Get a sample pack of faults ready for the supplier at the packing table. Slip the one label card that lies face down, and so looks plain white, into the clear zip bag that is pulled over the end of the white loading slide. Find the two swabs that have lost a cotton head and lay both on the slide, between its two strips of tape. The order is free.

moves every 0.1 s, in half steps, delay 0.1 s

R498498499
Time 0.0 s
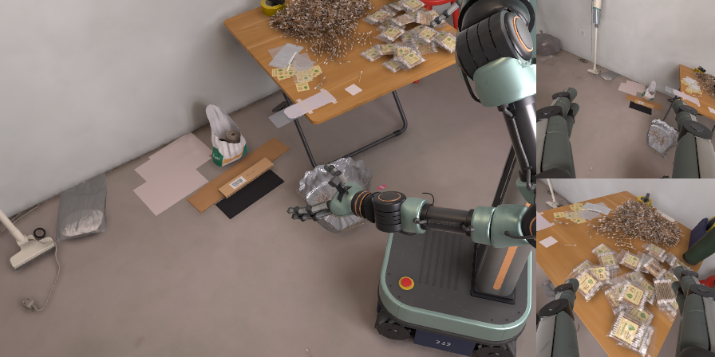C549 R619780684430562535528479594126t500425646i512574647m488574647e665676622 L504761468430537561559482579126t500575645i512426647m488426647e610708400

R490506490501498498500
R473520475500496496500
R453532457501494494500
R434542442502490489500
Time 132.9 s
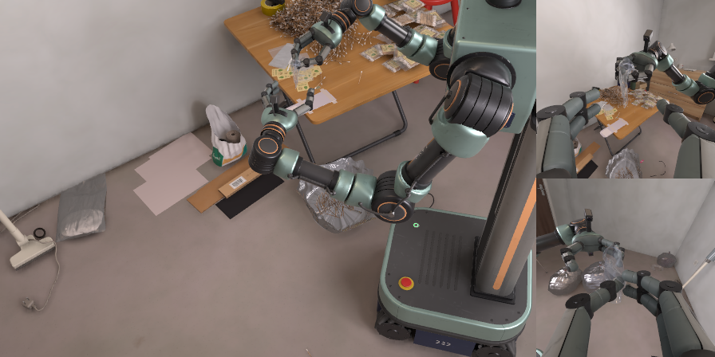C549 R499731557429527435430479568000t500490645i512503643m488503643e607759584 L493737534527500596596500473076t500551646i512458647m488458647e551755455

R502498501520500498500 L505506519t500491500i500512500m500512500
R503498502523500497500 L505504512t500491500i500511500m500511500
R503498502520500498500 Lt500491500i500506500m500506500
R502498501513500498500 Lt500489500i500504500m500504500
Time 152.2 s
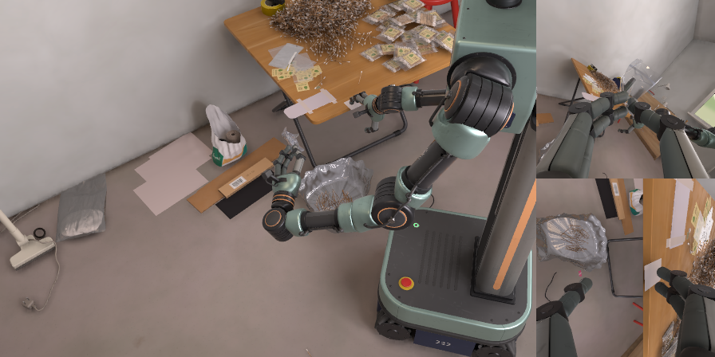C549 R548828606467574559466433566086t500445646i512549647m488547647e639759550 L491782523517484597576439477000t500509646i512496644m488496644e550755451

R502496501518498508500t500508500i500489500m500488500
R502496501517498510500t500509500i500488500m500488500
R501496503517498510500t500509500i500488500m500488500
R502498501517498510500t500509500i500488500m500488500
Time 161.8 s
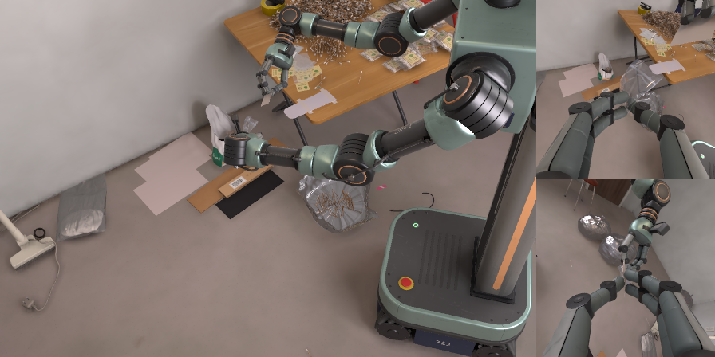C549 R474768572467542416425434496000t500491646i512506646m488506646e568739591 L457788545500560580599487510000t500509646i512496644m488496644e531739471

R491502488495494513500
hold
hold
hold
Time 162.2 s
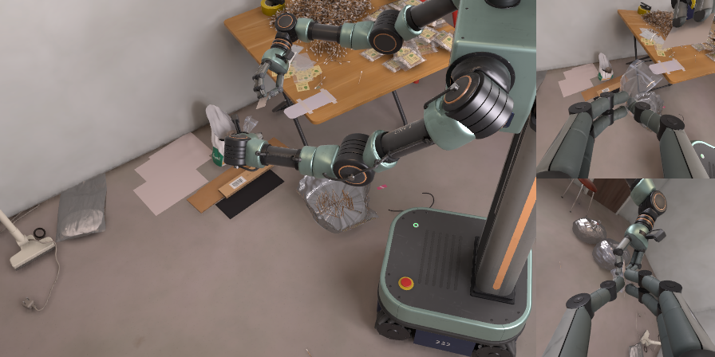C549 R472769570467536413431428496000t500491646i512506646m488506646e564736590 L457788545500560580599487510000t500509646i512496644m488496644e531739471

hold
R498502496
R495506493
R493506492
R495506493501502498500
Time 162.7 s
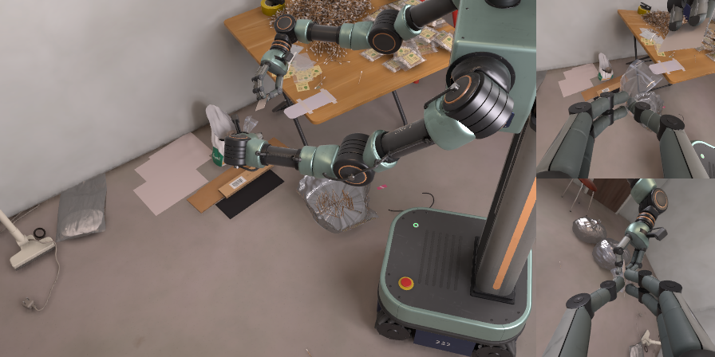C549 R471770569467537413430428496000t500491646i512506646m488506646e563736590 L457788545500560580599487510000t500509646i512496644m488496644e531739471

R493504492
R494506490
R493506492
R495506493
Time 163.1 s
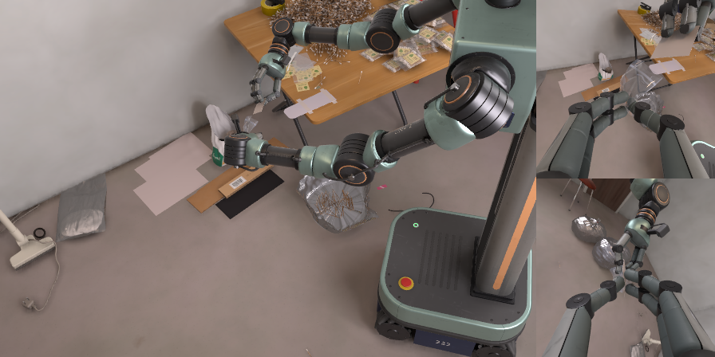C549 R469772567466537413430429497000t500491646i512506646m488506646e562734589 L457788545500560580599487510000t500509646i512496644m488496644e531739471

R495504493500500500500
R495506493
R494506494
R494504494
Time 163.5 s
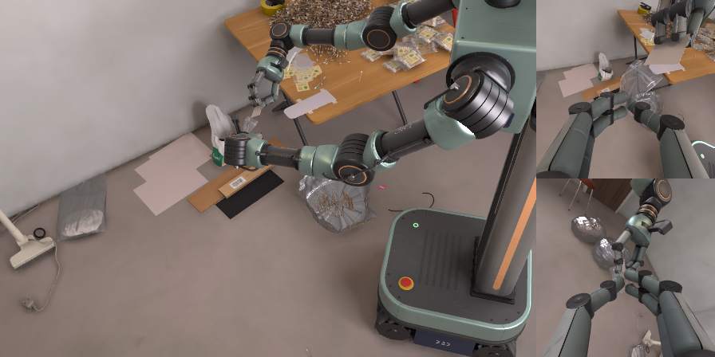C549 R467774566467537413430429497000t500491646i512506646m488506646e559732588 L457788545500560580599487510000t500509646i512496644m488496644e531739471

R497502494
hold
hold
hold
hold
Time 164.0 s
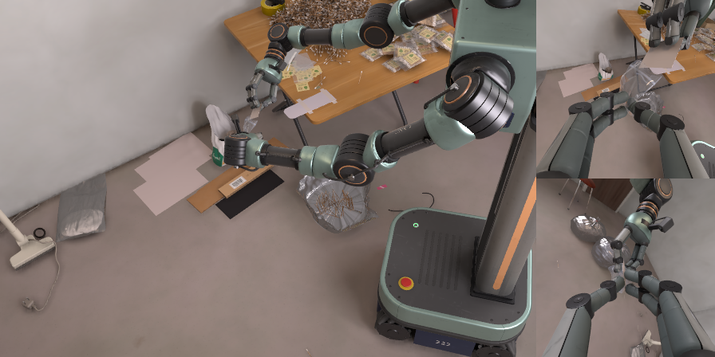C549 R466774565466537413430429497000t500491646i512506646m488506646e557729588 L457788545500560580599487510000t500509646i512496644m488496644e531739471

hold
R506496497
hold
hold
hold
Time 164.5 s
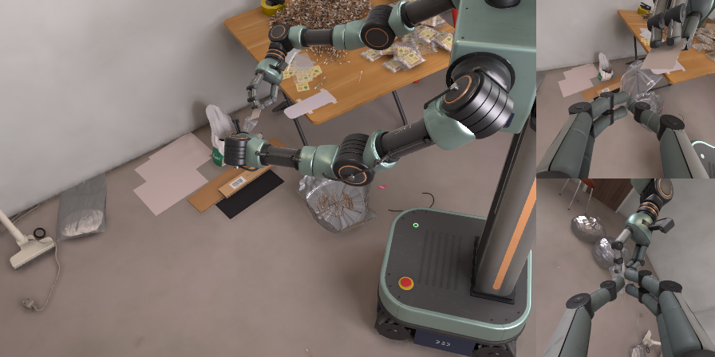C549 R467774565466537413430429497000t500491646i512506646m488506646e558730588 L457788545500560580599487510000t500509646i512496644m488496644e531739471

hold
R504500500
R506502501502502501500
R506500501503504502500
R506500501506506501500
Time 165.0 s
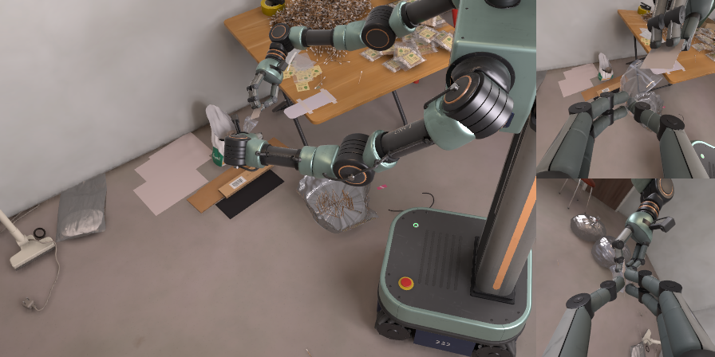C549 R467775566466538414430429497000t500491646i512506646m488506646e558731588 L457788545500560580599487510000t500509646i512496644m488496644e531739471

R502498504506506501500
R502500504506506501500
R502500504507508500500
R502500504507506500500
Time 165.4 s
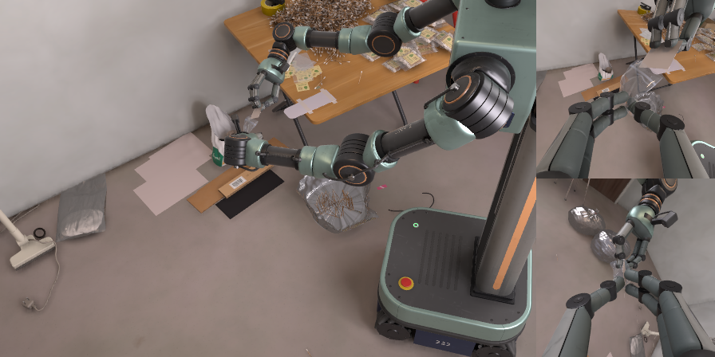C549 R467776567461542418430428497000t500491646i512506646m488506646e562736587 L457788545500560580599487510000t500509646i512496644m488496644e531739471

R501498503
R500498500500502500500
hold
hold
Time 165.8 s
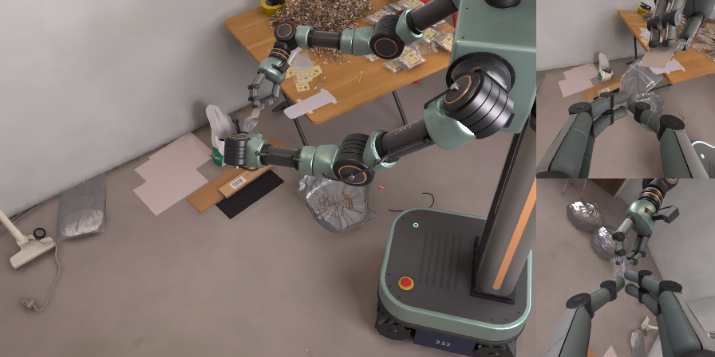C549 R467776567459543420430429497000t500491646i512506646m488506646e564738586 L457788545500560580599487510000t500509646i512496644m488496644e531739471

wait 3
R501500498
hold
hold
R503496499
hold
R503498499502502501500
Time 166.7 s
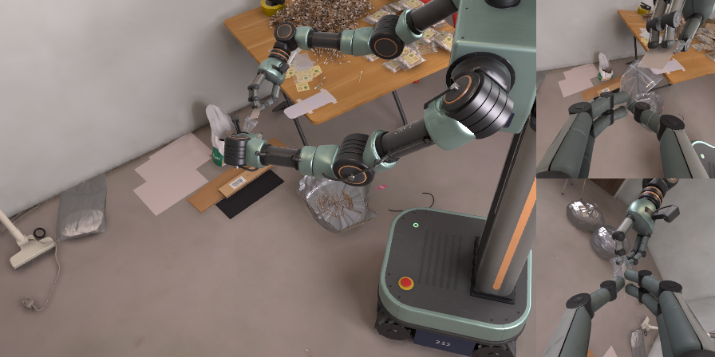C549 R466776567459543420430429497000t500491646i512506646m488506646e564738586 L457788545500560580599487510000t500509646i512496644m488496644e531739471

R502498497506504501500
R503496495507506500500
R501496494507506500500
R502498492508506502500
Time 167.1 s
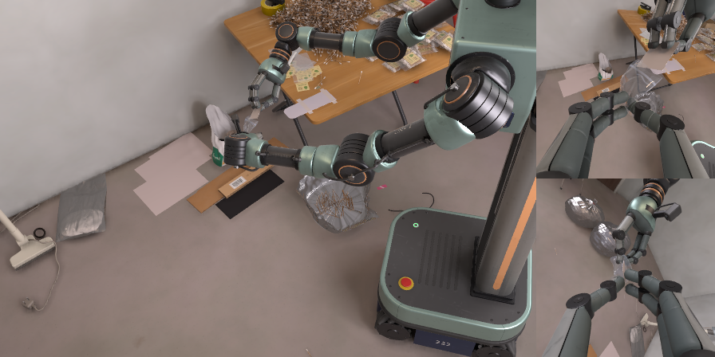C549 R467776567457546422430429497000t500491646i512506646m488506646e566740585 L457788545500560580599487510000t500509646i512496644m488496644e531739471

R501500491508508502500
R499500490509510501500
R499500490510510499500
R501500491507508500500
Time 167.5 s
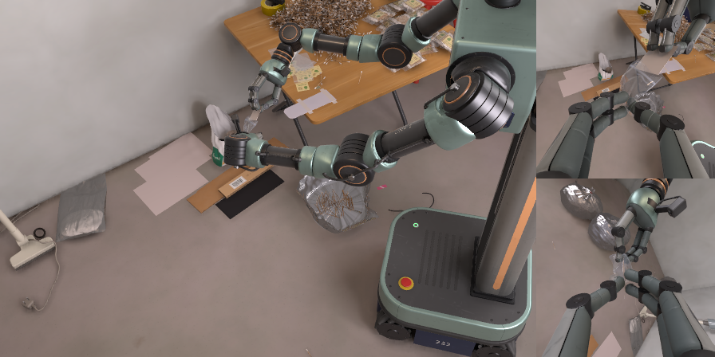C549 R466776565452550428430428496000t500491646i512506646m488506646e570744582 L457788545500560580599487510000t500509646i512496644m488496644e531739471

hold
hold
R500498500502500501500
hold
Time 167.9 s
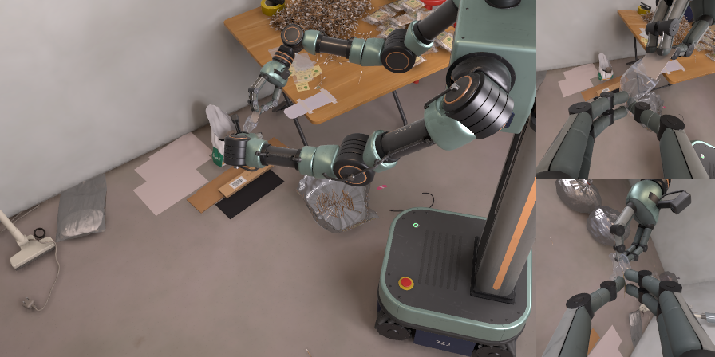C549 R466777564450552431430429497000t500491646i512506646m488506646e571746580 L457788545500560580599487510000t500509646i512496644m488496644e531739471

hold
hold
R503498502496494500500
R503498506488490500500
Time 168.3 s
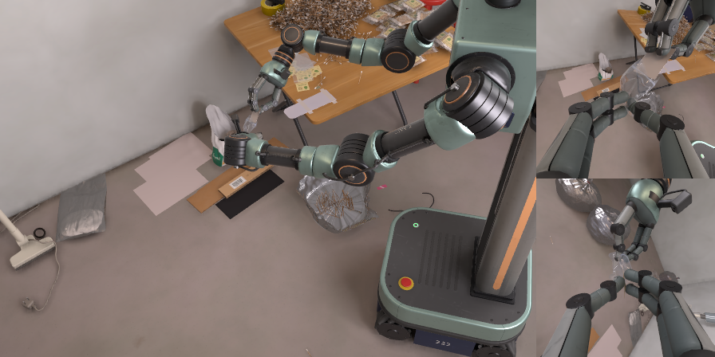C549 R466777564450552431430428496000t500491646i512506646m488506646e571746580 L457788545500560580599487510000t500509646i512496644m488496644e531739471

R502500508487488499500
R500498507488488500500
R500498507488488500500
R502498508488488500500
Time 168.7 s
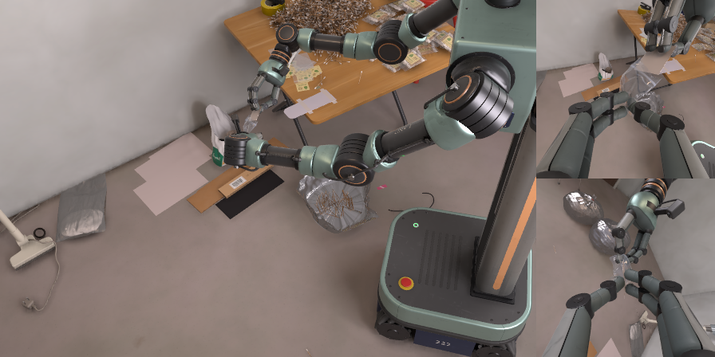C549 R466777566457546422430428496000t500491646i512506646m488506646e566741584 L457788545500560580599487510000t500509646i512496644m488496644e531739471

R502498508489488498500
R503496506489488498500
R503496502493492500500
R503496499
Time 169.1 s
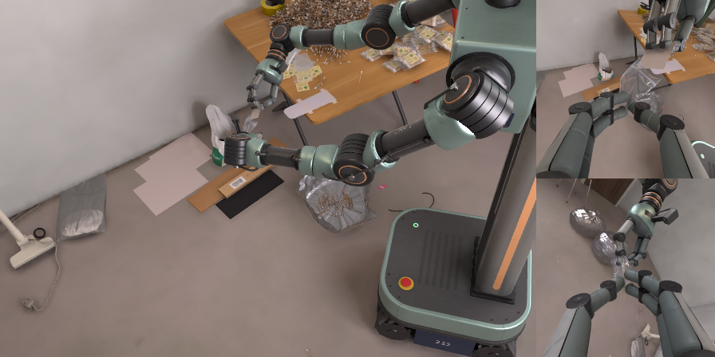C549 R466777568464539415430428496000t500491646i512506646m488506646e558731588 L457788545500560580599487510000t500509646i512496644m488496644e531739471

hold
hold
R512488495502496501500 L508492498504504500500
R518480492505492503500 L513488498509508501500
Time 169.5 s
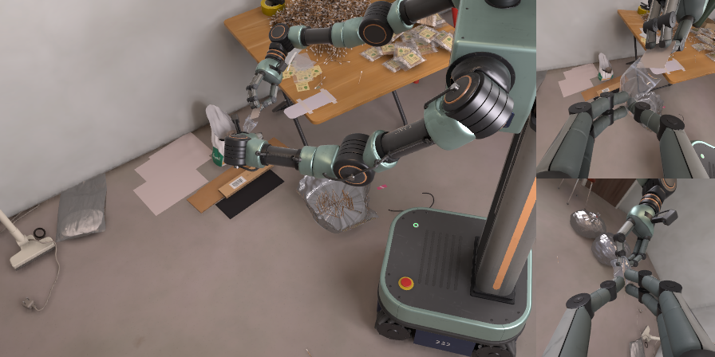C549 R466777568465539415431428496000t500491646i512506646m488506646e557728589 L457788545500559581599487509000t500509646i512496644m488496644e531739471

R521478491507490504500 L514486496511510502500
R521476491506488506500 L515484497511512502500
R519476490505486503500 L515484497512512500500
R519478490506486501500 L514484496512510500500
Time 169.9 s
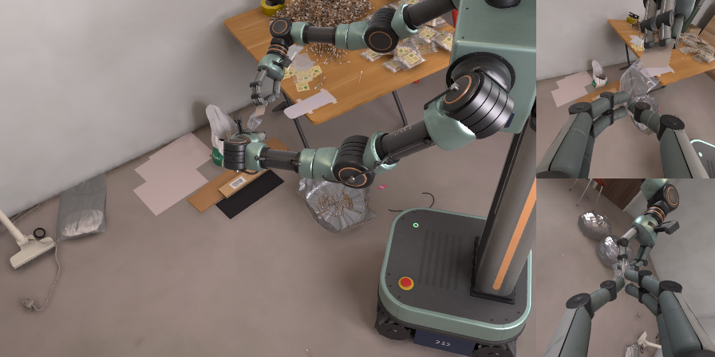C549 R470772566471542414434426487000t500491646i512506646m488506646e560733588 L460785545506553585599488500000t500509646i512496644m488496644e531739470

R518476489508486502500 L515486497511510502500
R518476489506486501500 L517486498511512502500
R515474490506486501500 L517484498510512499500
R515474490507488500500 L515484497512510500500
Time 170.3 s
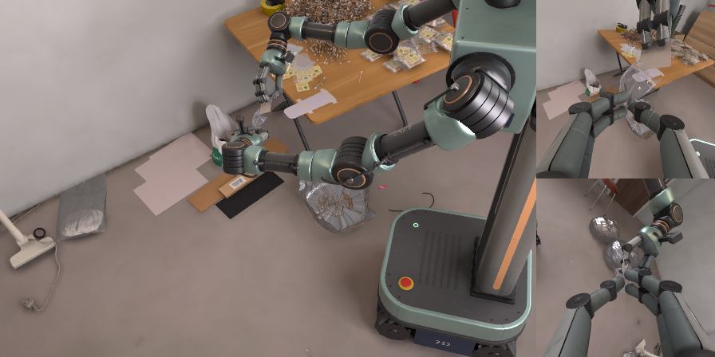C549 R474768564479546414436427476000t500491646i512506646m488506646e561734587 L463782545513546588599489491000t500509646i512496644m488496644e530739468

R516476488508488498500 L517484498512510500500
R516478488506488497500 L515486497509510501500
R508484493504492498500 L510490499506508501500
hold
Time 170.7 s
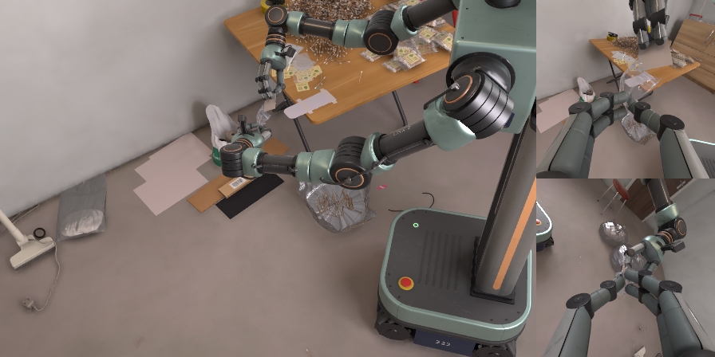C549 R477763563487551415438429467000t500491646i512506646m488506646e560733586 L466779545519540590598490483000t500509646i512496644m488496644e529738468

L503496499
hold
hold
R504500498499498502500
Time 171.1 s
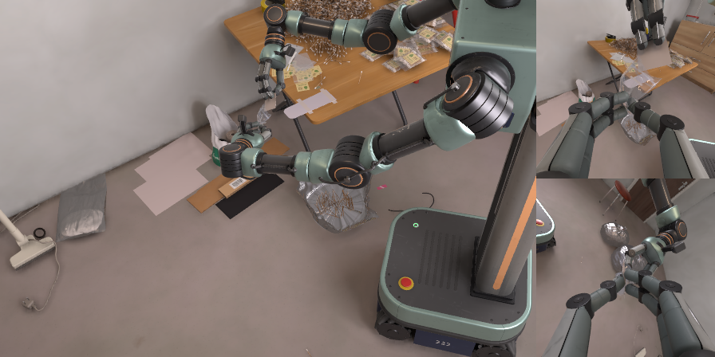C549 R477763563488551415438429467000t500491646i512506646m488506646e559733586 L466779545520539590598490482000t500509646i512496644m488496644e528737468

R504502498
R501502498499498502500
R500502496
R501500494
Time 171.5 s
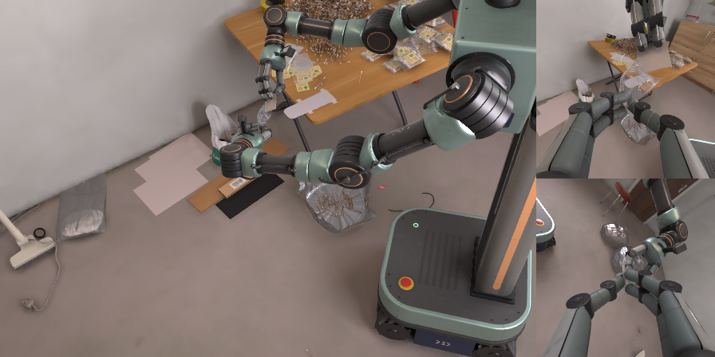C549 R477764562489550414439428466000t500491646i512506646m488506646e559732586 L466779545520539590598490482000t500509646i512496644m488496644e528737468

R504500493
R505498491
R505500491
R505500491
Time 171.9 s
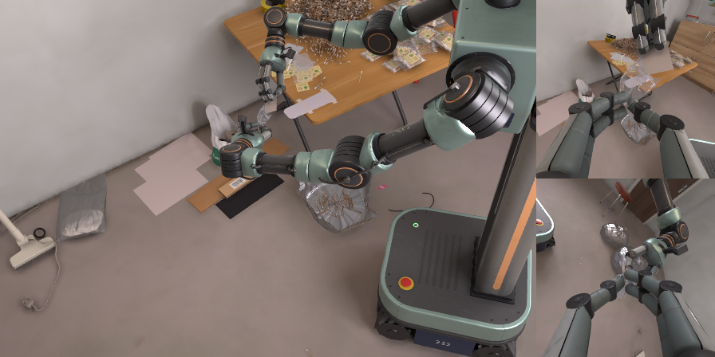C549 R477764561489550414439428466000t500491646i512506646m488506646e559733585 L466779545520539590598490482000t500509646i512496644m488496644e528737468

R504498493
R503498495
hold
hold
hold
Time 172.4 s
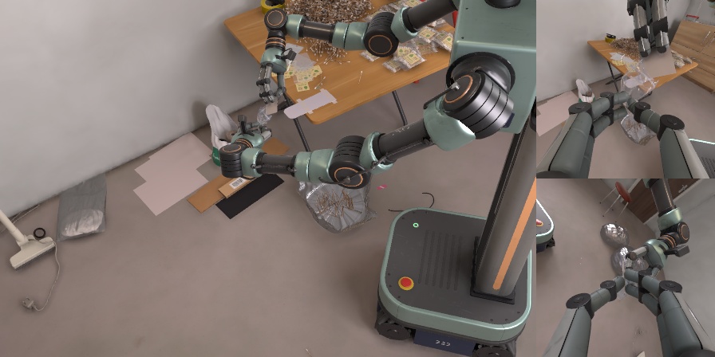C549 R477765560489550414439428466000t500491646i512506646m488506646e560734584 L466779545520539590598490482000t500509646i512496644m488496644e528737468

R501498498498504499500
R502498497496510500500
R504498498496514500500
R505500499496514500500
R504500498494512499500
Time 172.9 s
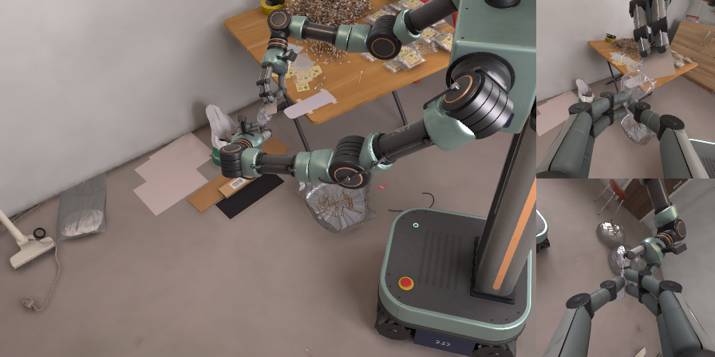C549 R477765559484548414437428472000t500491646i512506646m488506646e562737584 L466779545520539590598490482000t500509646i512496644m488496644e528737468

R504498498496512500500
R503498499499514502500
R504498500503514502500
R504498500506512501500
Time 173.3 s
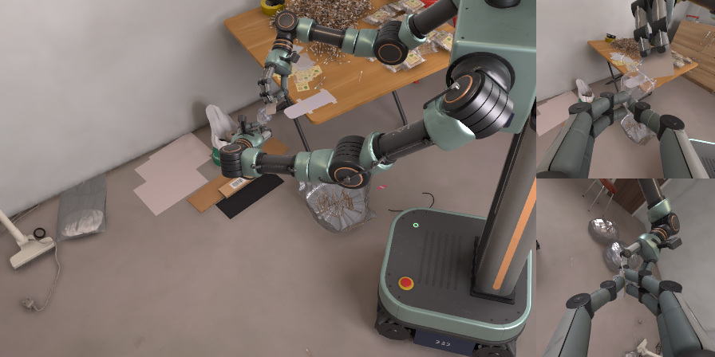C549 R477765559475546415434427480000t500491646i512506646m488506646e567742583 L466779545520539590598490482000t500509646i512496644m488496644e528737468

R503498499506512501500
R504498498506512501500
R504498498508512502500
R504498500508512502500
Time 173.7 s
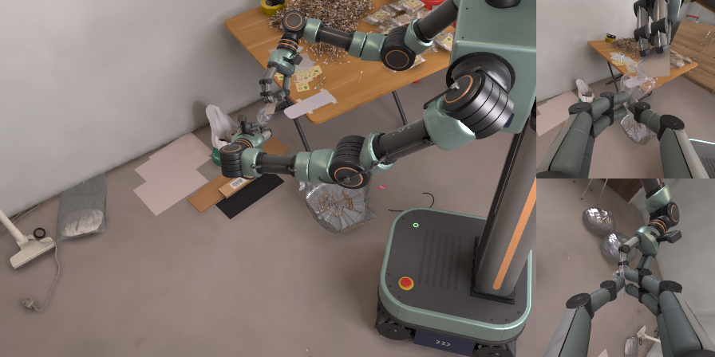C549 R478765559467550420433428483000t500491646i512506646m488506646e572746582 L466779545520539590598490482000t500509646i512496644m488496644e528737468

R504496500506510501500
R503496499503506502500
hold
hold
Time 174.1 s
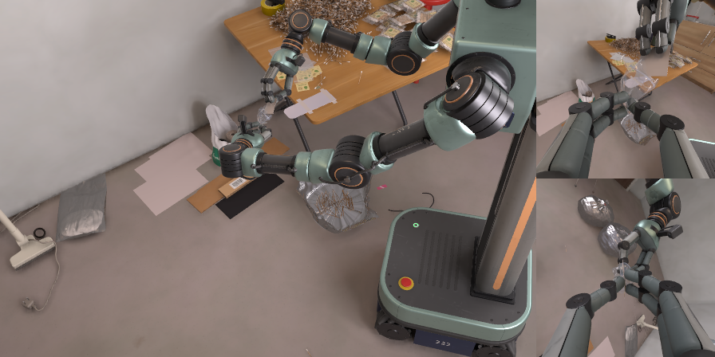C549 R478765560461553425433428484000t500491646i512506646m488506646e576749580 L466779545520539590598490482000t500509646i512496644m488496644e528737468

hold
R500498500500492500500
R498498499498484499500
R497498501498480499500
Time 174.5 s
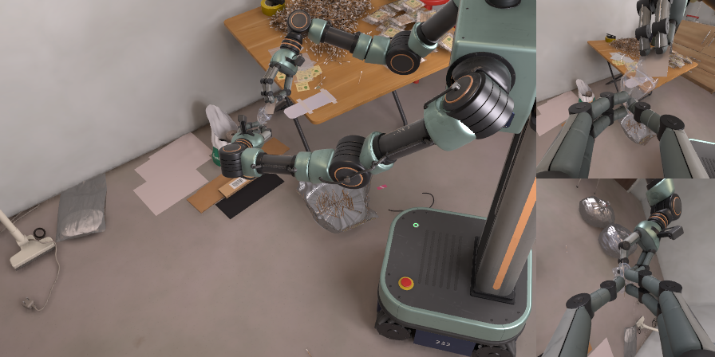C549 R478765560463552423434427482000t500491646i512506646m488506646e575748580 L466779545520539590598490482000t500509646i512496644m488496644e528737468

R498496499498480499500
R499496497499484497500
R499496495498486496500
R499498495497488498500
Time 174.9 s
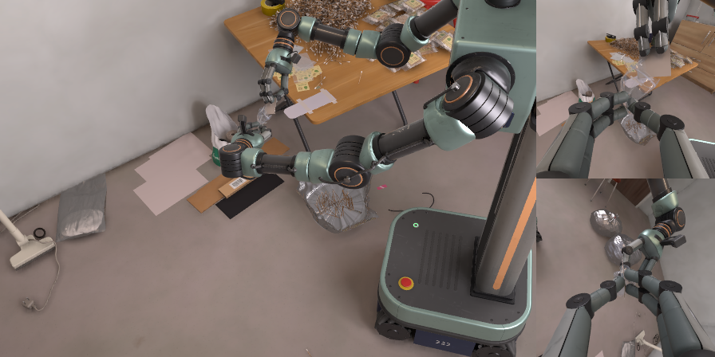C549 R477765559475552418435428474000t500491646i512506646m488506646e568743582 L466779545520539590598490482000t500509646i512496644m488496644e528737468

R501498494498488499500
R502498492498492499500
R504498493498496499500
R504498493
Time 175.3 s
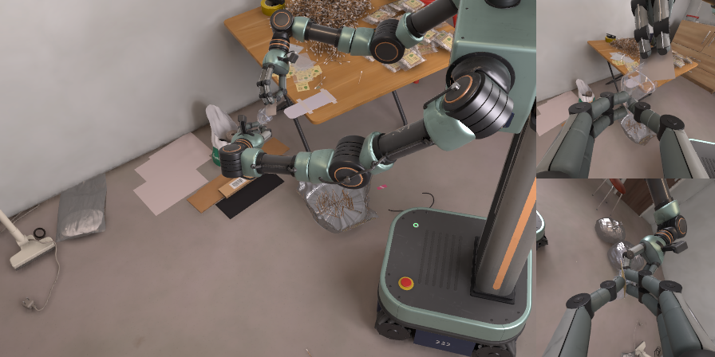C549 R477765558482550416436428471000t500491646i512506646m488506646e564739583 L466779545520539590598490482000t500509646i512496644m488496644e528737468

R504498493500498500500
R503500495
hold
hold
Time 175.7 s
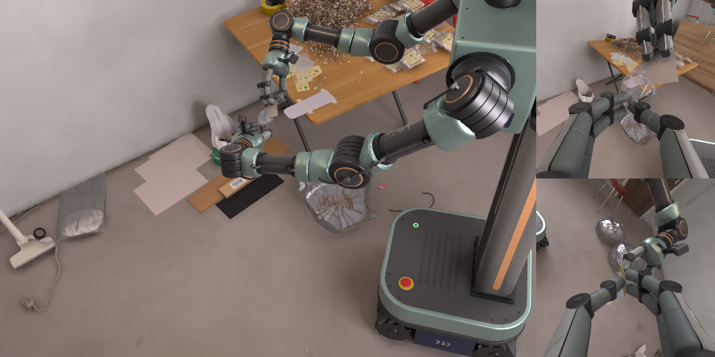C549 R477765557483550415437428471000t500491646i512506646m488506646e563739582 L466779545520539590598490482000t500509646i512496644m488496644e528737468

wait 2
R502496504
R502496508499502502500
R503496511
R504496509500502500500
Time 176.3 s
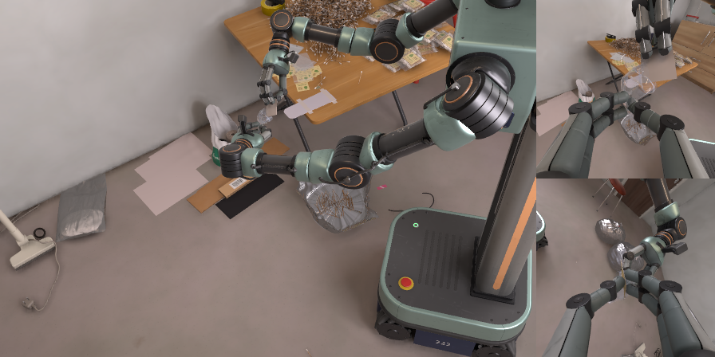C549 R477765558482550415437428471000t500491646i512506646m488506646e564739583 L466779545520539590598490482000t500509646i512496644m488496644e528737468

R503494506
R502496504502502501500
R501496505
R503496506500502500500
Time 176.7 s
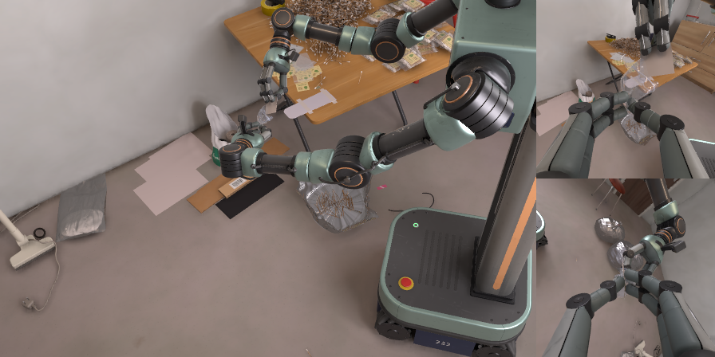C549 R478764560481550416437428472000t500491646i512506646m488506646e564739584 L466779545520539590598490482000t500509646i512496644m488496644e528737468

R503494506
R503496506500502500500
hold
hold
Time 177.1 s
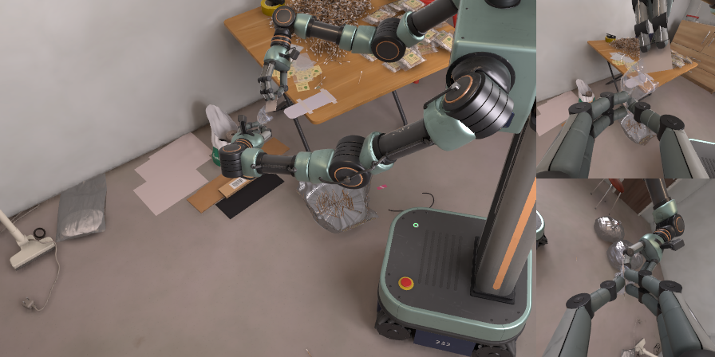C549 R478764562480550416436428473000t500491646i512506646m488506646e565739585 L466779545520539590598490482000t500509646i512496644m488496644e528737468

hold
R508490502499506502500
R515482506499512502500
R519480511497512501500
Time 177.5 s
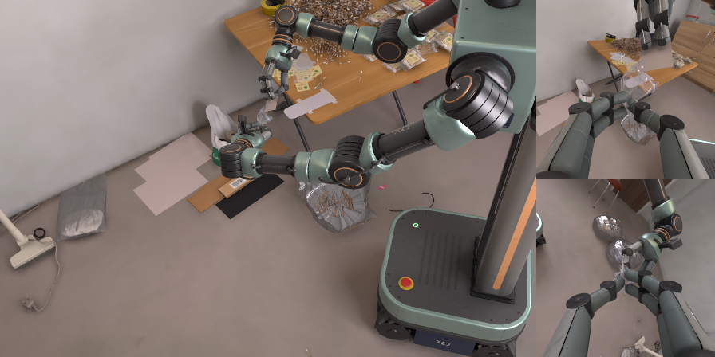C549 R478763562477550416436428475000t500491646i512506646m488506646e566740585 L466779545520539590598490482000t500509646i512496644m488496644e528737468

R516482512497512501500 L503496499500498500500
R510488515497514501500 L504498498496496500500
R503494518499516502500 L506496494491492499500
R499496522499516502500 L507494495491490499500
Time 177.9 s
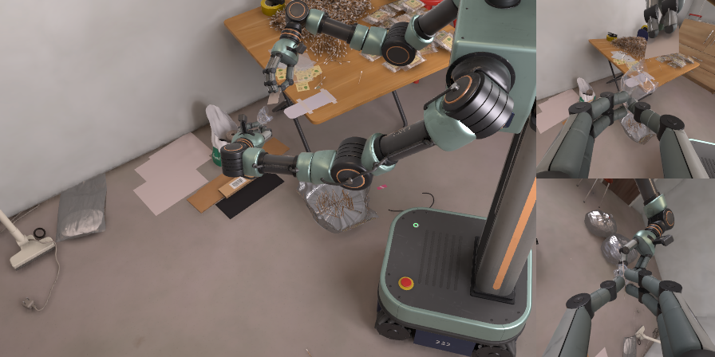C549 R481760565468548419434427483000t500491646i512506646m488506646e573745587 L467779545518541589598490485000t500509646i512496644m488496644e529738468

R499498522500514500500 L507494495491490499500
R493504521498514499500 L506494494491490499500
R485512519500512500500 L506494494491490499500
R482516520500512500500 L506494494491490499500
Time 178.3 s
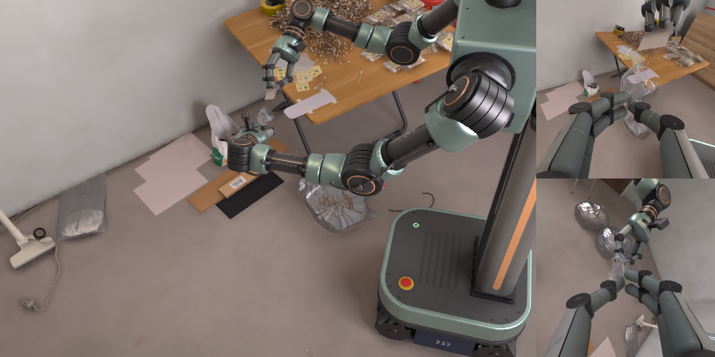C549 R479761570459548422432427490000t500491646i512506646m488506646e576746589 L467778543512547587599488493000t500509646i512496644m488496644e535744467

R481514517500512500500 L505494496491490499500
R479516516501510498500 L506494497490490501500
R477518512501510498500 L507492495490490501500
R473522498501508498500 L506494494491492499500
